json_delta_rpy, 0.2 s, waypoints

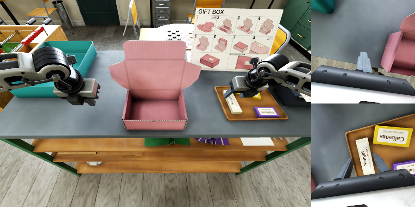R 522 -346 892, 31 1 -95, 2 -100 0, 60. L 431 233 955, 26 0 -97, 0 -100 0, 0. Base. Head 0 52. Camera 115 0 1346, 62 0 -78, 0 -100 0

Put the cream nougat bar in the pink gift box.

{"right": {"position": {"x": -1.0, "y": -2.9, "z": -9.0}, "rotation": {"roll": -0.5, "pitch": 0.0, "yaw": 0.5}}, "left": {"position": {"x": 0.0, "y": 0.0, "z": -0.1}, "rotation": {"roll": 0.0, "pitch": 0.1, "yaw": -0.1}}}
